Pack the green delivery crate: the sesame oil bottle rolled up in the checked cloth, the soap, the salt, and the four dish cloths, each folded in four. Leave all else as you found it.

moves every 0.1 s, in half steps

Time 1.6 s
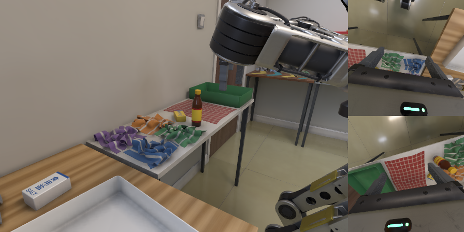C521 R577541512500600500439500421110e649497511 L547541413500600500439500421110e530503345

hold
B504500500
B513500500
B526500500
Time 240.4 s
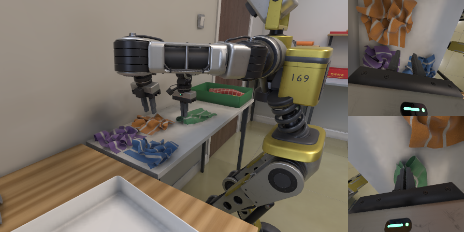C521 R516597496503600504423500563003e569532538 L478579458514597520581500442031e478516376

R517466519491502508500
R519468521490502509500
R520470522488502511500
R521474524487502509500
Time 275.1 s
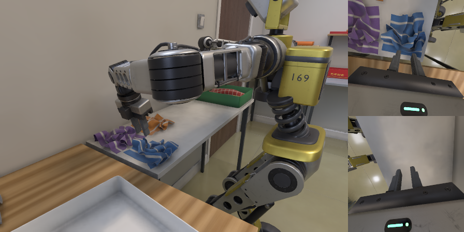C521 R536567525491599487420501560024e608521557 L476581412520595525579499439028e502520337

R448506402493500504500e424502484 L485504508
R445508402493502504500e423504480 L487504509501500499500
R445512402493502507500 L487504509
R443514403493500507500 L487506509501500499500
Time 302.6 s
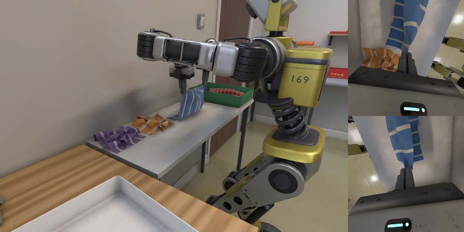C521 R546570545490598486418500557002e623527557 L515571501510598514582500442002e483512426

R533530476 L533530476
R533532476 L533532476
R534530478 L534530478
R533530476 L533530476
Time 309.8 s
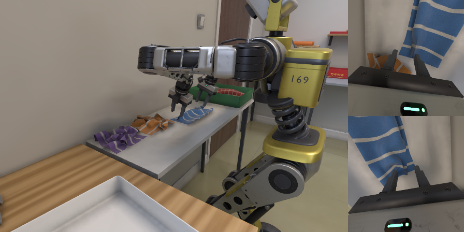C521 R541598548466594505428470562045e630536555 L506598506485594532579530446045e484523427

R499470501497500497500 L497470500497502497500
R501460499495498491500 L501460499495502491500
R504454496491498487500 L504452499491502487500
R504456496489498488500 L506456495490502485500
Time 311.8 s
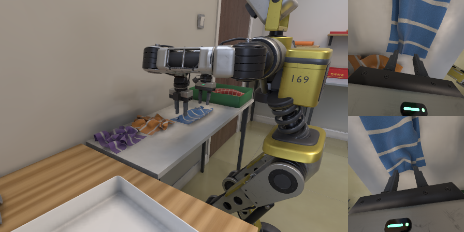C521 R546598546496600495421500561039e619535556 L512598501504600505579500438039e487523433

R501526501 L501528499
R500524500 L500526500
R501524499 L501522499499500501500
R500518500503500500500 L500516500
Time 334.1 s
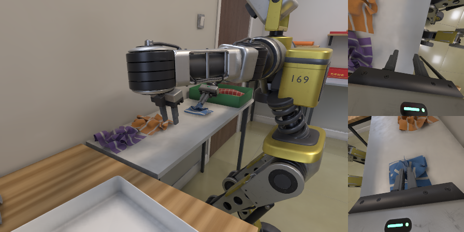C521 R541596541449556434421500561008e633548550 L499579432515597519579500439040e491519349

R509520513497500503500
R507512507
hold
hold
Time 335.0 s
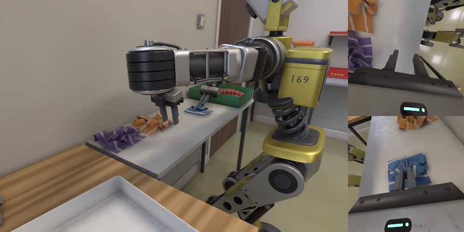C521 R541597541449556434421500561008e633549550 L499579432515597519579500439040e491519349

R488472484507500493500
R487470482509500495500
R486472481509500495500
R484472479507500493500
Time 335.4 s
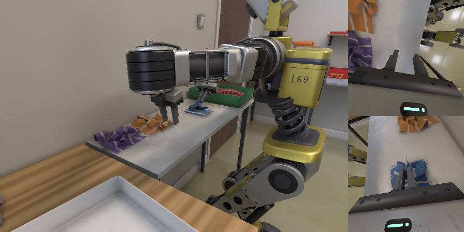C521 R538591537452562438421500561008e633546551 L499579432515597519579500439040e491519349

R483474478509500492500
R479474473512500489500
R476474470515500490500
R476476467515500490500
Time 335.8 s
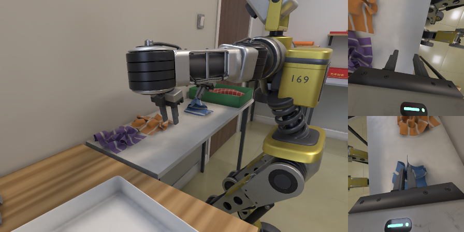C521 R534585532456570444421500561008e629544553 L499579432515597519579500439040e491519349

R479478470515500490500
R480480475510500491500
R486486481509500492500
R494496490503500497500
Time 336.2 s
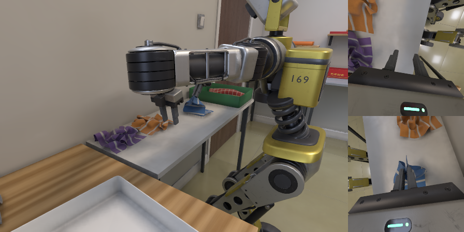C521 R530581526462578450421500561008e623542554 L499579432515597519579500439040e491519349

R500504500497500503500
R506520510491500508500
R512530516487500512500
R514534519484500512500
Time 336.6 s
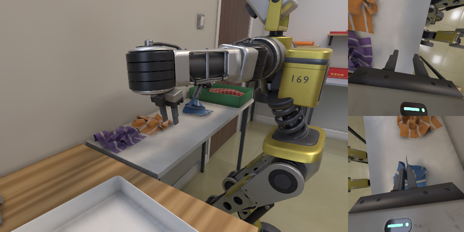C521 R531585528458573446421500561008e626544553 L499579432515597519579500439040e491519349

R514532519484500512500
R514532519484500512500
R513530518487500512500
R513528518488500511500
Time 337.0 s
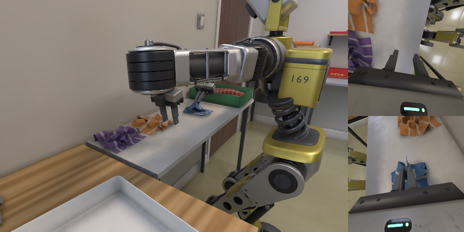C521 R534591532452563438421500561008e630548551 L499579432515597519579500439040e491519349

R513526518487500509500
R512522513490500506500
R508516509494500505500
R504508504497500503500
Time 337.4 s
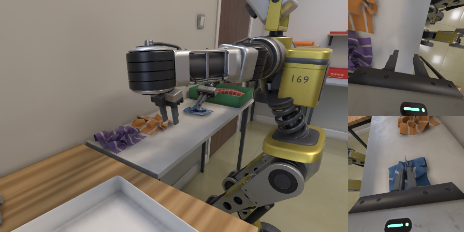C521 R536596535449555434421500561008e632551549 L499579432515597519579500439040e491519349

hold
hold
hold
hold
R501502501
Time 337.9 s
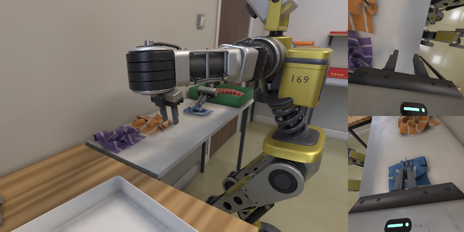C521 R536596535449555434421500561008e632551549 L499579432515597519579500439040e491519349

R503504503500500500503
R505504506
R508504509500500500508
R508504512
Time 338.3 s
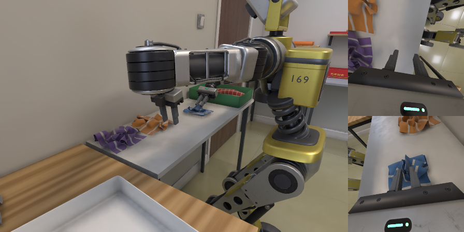C521 R538597536449555434421500561019e632551549 L499579432515597519579500439040e491519349

R509504513500500500509
R512502516
R513502518500500500508
R514500519
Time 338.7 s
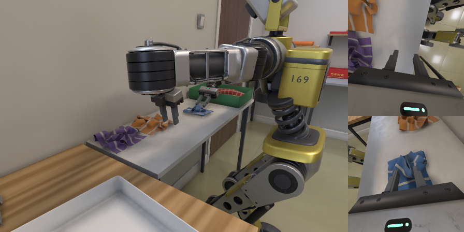C521 R540598539449555434421500561036e633550549 L499579432515597519579500439040e491519349

R517498522500500500506
R522494528503500497500e508482506
R525490531506500495503
R521484530509500492500
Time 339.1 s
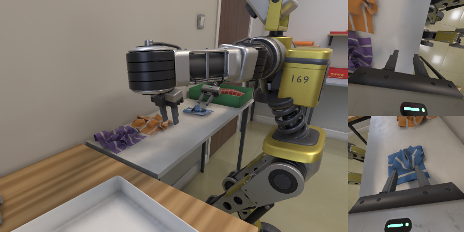C521 R544596545450557435421500561045e635547550 L499579432515597519579500439040e491519349

R516480521512500489500
R510470515518500487500
R509464510519500486500
R507466507518500487500
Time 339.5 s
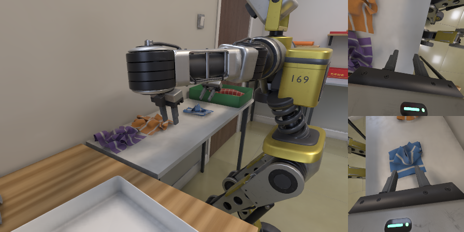C521 R547592549454567441421500561045e637542552 L499579432515597519579500439040e491519349

R504472504515498490500
R501484501507498493500
hold
R500500500500500500500
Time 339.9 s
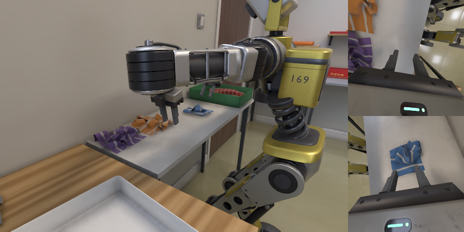C521 R548587549459574447421500561045e637539552 L499579432515597519579500439040e491519349

hold
R499500499
R496500496504500496500
R493496493510500491500
R489492488519500486500
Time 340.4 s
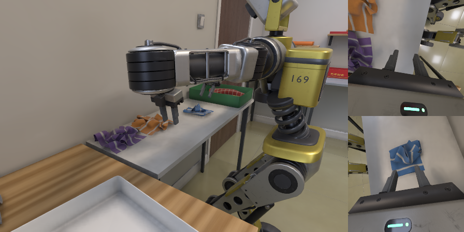C521 R547586549462577450421500561045e636539553 L499579432515597519579500439040e491519349

R487492485524500482497
R485494486525500480500
R485494486525500480500
R487496485527500482500
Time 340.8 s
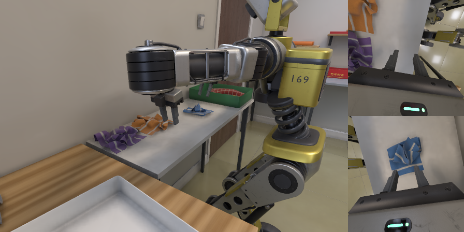C521 R544585546473590465421500561042e630538554 L499579432515597519579500439040e491519349

R487496485527500482500
R488498487525500480500
R487498488525500480497
R488500487525500480500
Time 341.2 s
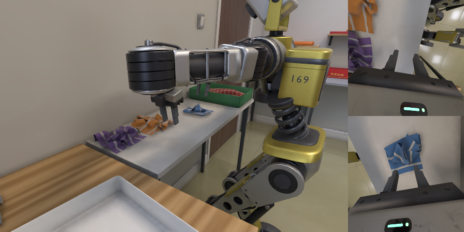C521 R541584543487598483421500561039e620537555 L499579432515597519579500439040e491519349

R487500485524500482500
R487502485525500480500
R487504485528500480500
R484504485530500479500
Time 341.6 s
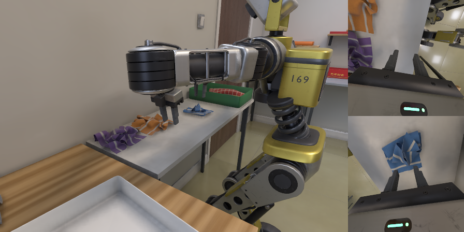C521 R539585540499600499421500561039e608537555 L499579432515597519579500439040e491519349

R484506482530500476497e421484487
R484508482530500476500e423472486
R487508485528500478500e427472482
R488510487527500479500e432476478
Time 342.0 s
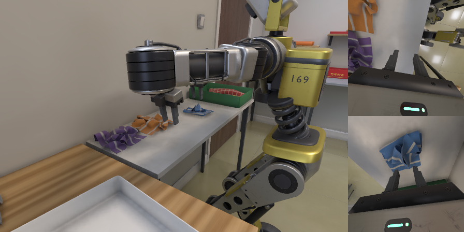C521 R535586537516596521421500561036e592533551 L499579432515597519579500439040e491519349

R489512488524500482500e435476475
R492512491521500484500e447480477
R496514496518500487500e457482479
R501518501515500490500e470486484
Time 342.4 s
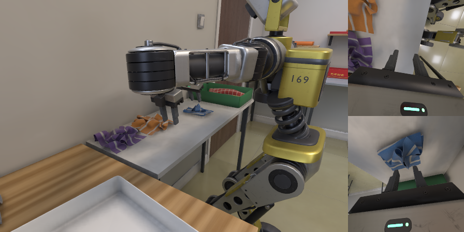C521 R533589534530587538421500561036e580529547 L499579432515597519579500439040e491519349

R507524507512498492500e484492491
R510530515507500493500e489494494
R514534519506500495500e496492498
R513530518504500496500e501492501
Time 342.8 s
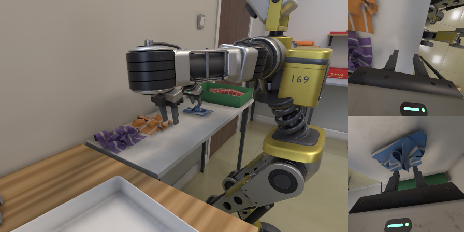C521 R536595537534583545421500561036e577527545 L499579432515597519579500439040e491519349

R512522513e501496501
R507512507
hold
R500502500
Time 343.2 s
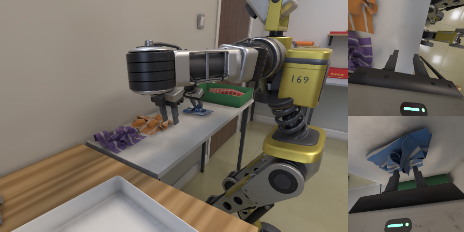C521 R537598539535582545421500561036e577526545 L499579432515597519579500439040e491519349

hold
R500500500500500500489
R500502500
R503502500500500500490
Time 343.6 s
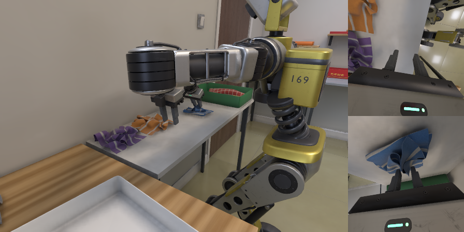C521 R537599539535582545421500561016e577527545 L499579432515597519579500439040e491519349

R503504500
hold
hold
R500500500500500500492
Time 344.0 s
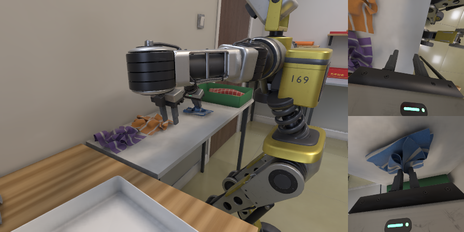C521 R537599539535582545421500561015e578527545 L499579432515597519579500439040e491519349

R500500500500500500492
R500500500500500500495
hold
hold
hold
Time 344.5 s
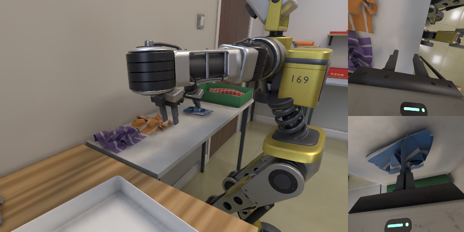C521 R538599539535582545421500561003e578527545 L499579432515597519579500439040e491519349

R501500501496500504500
R503498503487500509500
R504496504479500516500
R504494504475500520500
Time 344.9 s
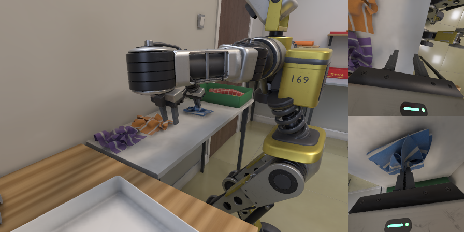C521 R538599539531586540421500561003e583526548 L499579432515597519579500439040e491519349

R504496504472500522500
R504498504470500521500
R505498506470500521500
R505498506472500522500
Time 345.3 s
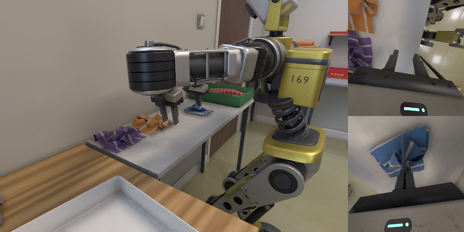C521 R539598541515597519421500561003e596526554 L499579432515597519579500439040e491519349

R505498506472500522500
R504500504472500522500
R504500504470500521500
R505498506470500521500
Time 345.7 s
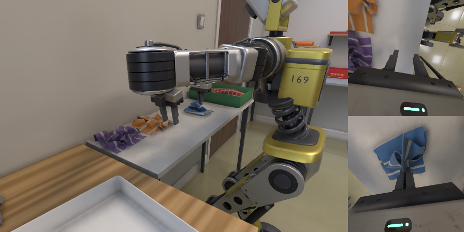C521 R540598542498600497421500561003e610527557 L499579432515597519579500439040e491519349

R505498506472500522500
R505500506472500522500
R505502506470500521500
R505502506470502521500
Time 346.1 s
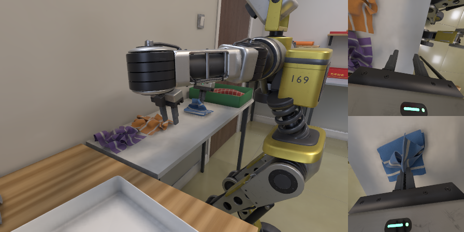C521 R541598543483596476420500561003e621529557 L499579432515597519579500439040e491519349

R505502506472502522500
R505502506472500522500
R504502504472500522500
R504502504473500521500
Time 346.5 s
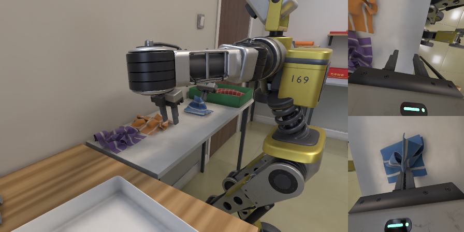C521 R542598544467584457421500561003e629532556 L499579432515597519579500439040e491519349

R504502504473500521500
R504504504472500522500
R504506504472500522500
R504504504473500521500
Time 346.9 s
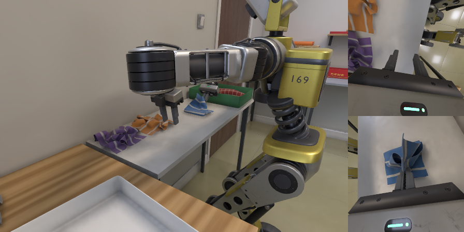C521 R543599545455568442421500561003e632537554 L499579432515597519579500439040e491519349

R503504503478500517500
R501504501482500513500e493512498
hold
R499498501497500503500
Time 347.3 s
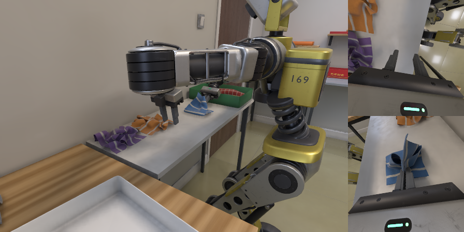C521 R543599546449555434421500561003e631540554 L499579432515597519579500439040e491519349

hold
hold
hold
hold
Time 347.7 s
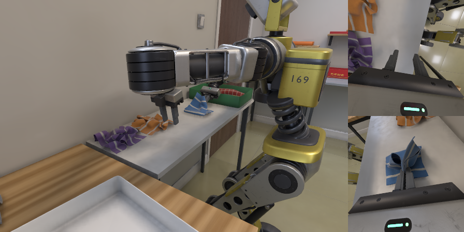C521 R543599546449555434421500561003e631540554 L499579432515597519579500439040e491519349

hold
hold
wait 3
R499500496
R496500493
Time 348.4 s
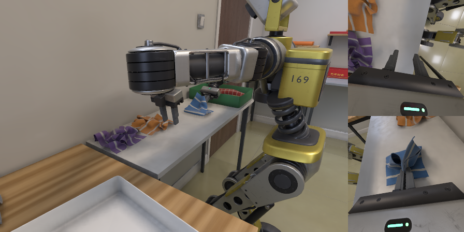C521 R543599545449555434421500561003e631540554 L499579432515597519579500439040e491519349

R495500488
R491500484499500501500
R490500482
R490498482
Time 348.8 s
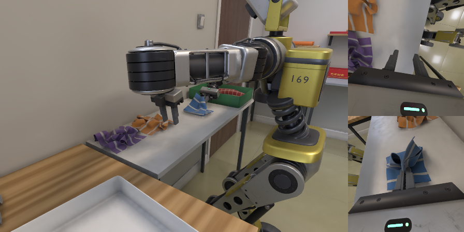C521 R541599542449554433421500561003e631540553 L499579432515597519579500439040e491519349

R492498488499500501500
R495500491
hold
R499500499
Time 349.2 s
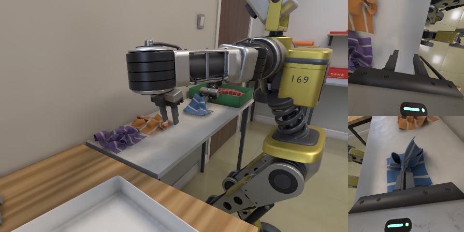C521 R540599540448553433421500561003e630541553 L499579432515597519579500439040e491519349

hold
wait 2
R501500501499500499510
R503502503499500499514
R504502507
